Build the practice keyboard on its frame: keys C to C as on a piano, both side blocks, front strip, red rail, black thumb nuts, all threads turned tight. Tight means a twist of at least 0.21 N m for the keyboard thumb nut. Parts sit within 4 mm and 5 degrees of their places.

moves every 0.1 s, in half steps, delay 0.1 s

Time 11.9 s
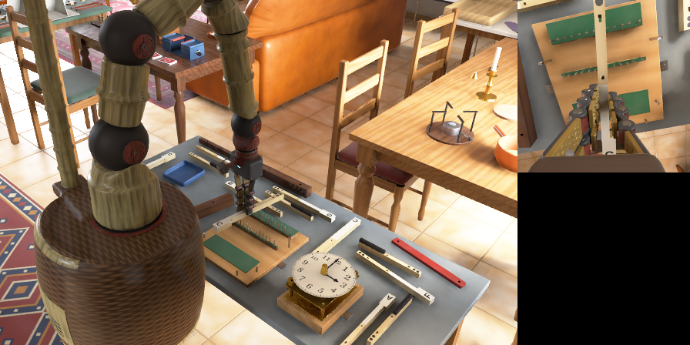C533 R493740570501600499566499425012e472570549

R436544557
R457546535
R481542516
R496526502
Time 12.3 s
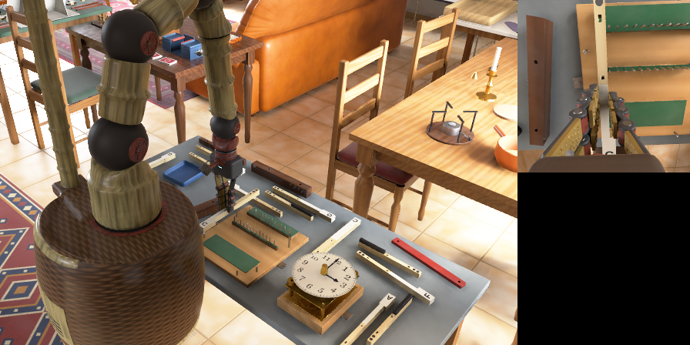C533 R480749582501600499575499434012e466578562

hold
hold
hold
hold
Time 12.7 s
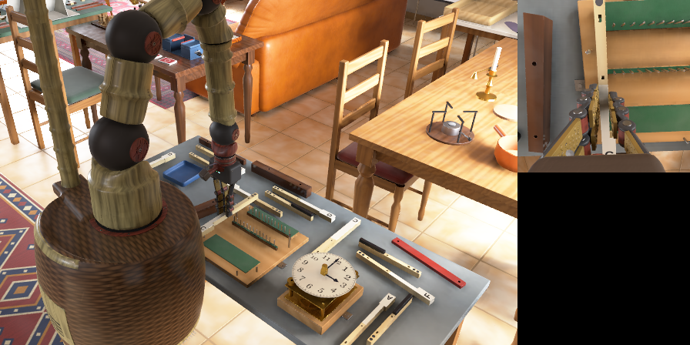C533 R479753583500600500574500433012e467581564

hold
R501498498
R502498497
hold
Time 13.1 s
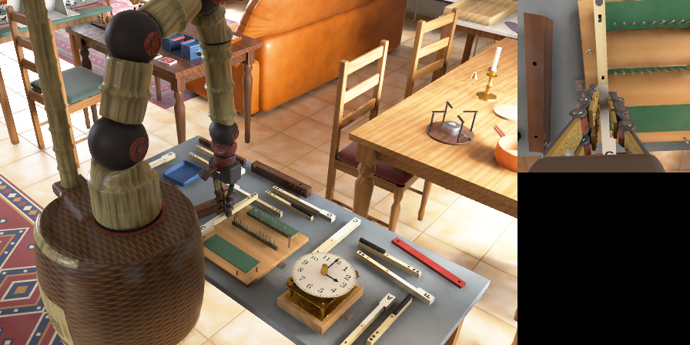C533 R479753583500600500574500433012e467581564

hold
hold
R501498496
R503500492
R504500491499500502500
